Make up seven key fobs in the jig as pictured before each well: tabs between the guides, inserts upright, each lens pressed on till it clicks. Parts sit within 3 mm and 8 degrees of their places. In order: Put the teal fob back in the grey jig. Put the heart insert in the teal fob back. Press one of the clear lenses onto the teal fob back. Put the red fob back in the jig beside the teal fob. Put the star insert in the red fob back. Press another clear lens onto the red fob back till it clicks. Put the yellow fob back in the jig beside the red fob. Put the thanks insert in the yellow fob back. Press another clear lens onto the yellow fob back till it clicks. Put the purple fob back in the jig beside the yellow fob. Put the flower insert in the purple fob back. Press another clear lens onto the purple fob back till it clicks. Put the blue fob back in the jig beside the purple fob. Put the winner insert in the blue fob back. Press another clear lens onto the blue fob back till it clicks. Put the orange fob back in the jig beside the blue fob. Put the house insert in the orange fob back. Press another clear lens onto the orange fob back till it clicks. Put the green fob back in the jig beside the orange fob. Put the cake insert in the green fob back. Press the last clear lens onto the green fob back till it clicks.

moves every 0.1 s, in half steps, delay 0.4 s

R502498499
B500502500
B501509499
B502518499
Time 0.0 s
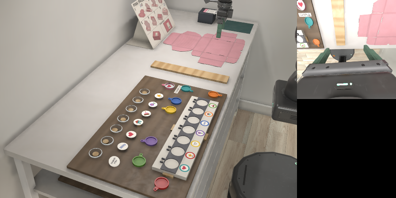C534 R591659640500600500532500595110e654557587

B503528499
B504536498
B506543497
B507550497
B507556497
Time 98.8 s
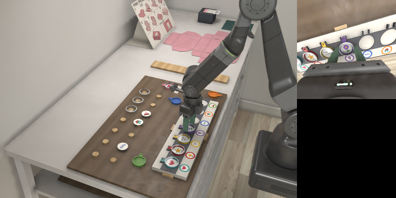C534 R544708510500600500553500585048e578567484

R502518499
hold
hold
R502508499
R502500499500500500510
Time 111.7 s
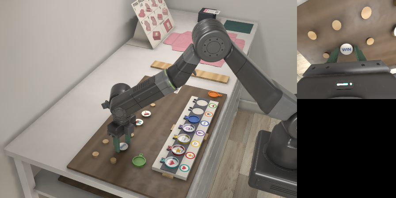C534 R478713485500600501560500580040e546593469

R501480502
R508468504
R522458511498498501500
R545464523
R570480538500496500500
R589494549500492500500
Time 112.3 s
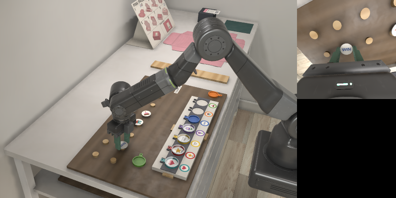C534 R478709485500600501560500580040e548591469

R598496554499490498500
R600498553500488497500
R600500553502488499500
R598498554500486500500
R598498554500486500500
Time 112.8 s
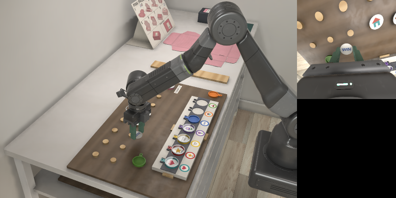C534 R494704494499600500557501582040e557582474

R598500554502488499500
R600502553502488499500
R599502551502488499500
R596504551500492500500
R588506547500494500500
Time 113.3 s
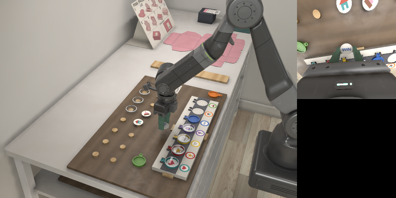C534 R523704511500600500545500589040e571571484

R573504539502496499500
R550502526502496499500
R527502514
R512500505
hold
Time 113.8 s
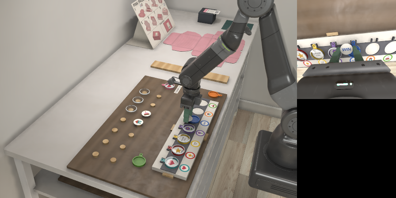C534 R546706523499600499538501592040e580567491

R502498499
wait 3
R502504499500502500500
R502510499
R500512497500502500500
R500508497
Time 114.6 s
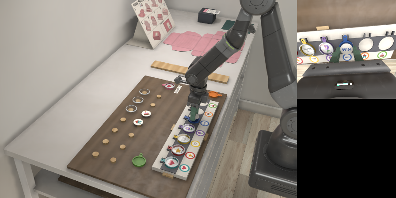C534 R551706526500600500537500593040e582567493

R502504499
hold
hold
hold
R502498499500500500510
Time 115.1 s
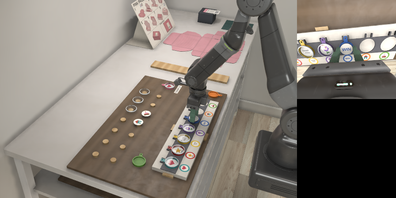C534 R551708526500600500538500592040e580568494

R502500499500500500507
hold
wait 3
R500492500
R500482500
R491478502500502500514
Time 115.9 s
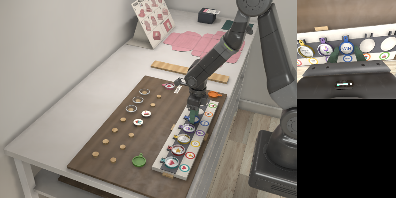C534 R551708526500600500538500592047e580568494

R477480506
R452486514500506500500
R424494524500512500500
R405498529500518500500
R399500531500520500500
